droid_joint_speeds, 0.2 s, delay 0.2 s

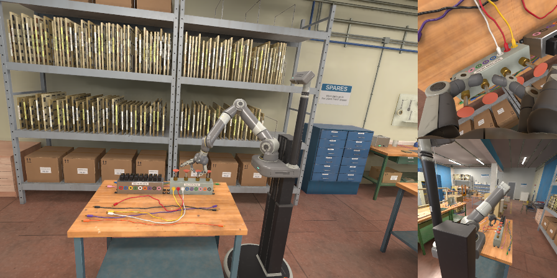R joints 48 44 51 117 118 -48 -84, 594 -90 217, 23 -16 -96, 83 -48 28, 17, tips 0 -21 158, 30 124 157, 0 19 160, -30 124 157. Torso joints 978. Base. Camera 830 1588 925, -18 -95 -24, -98 16 8

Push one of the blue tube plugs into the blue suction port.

[0.37, -0.12, -0.06, 0.07, 0.38, -0.01, 0.03, 0.89, 0.000, 0.000, 0.000, 0.000, 0.000, 0.000, 0.000, 0.000, 0.000, 0.000, 0.000, 0.000, 0.000, 0.000, 0.000, 0.00]
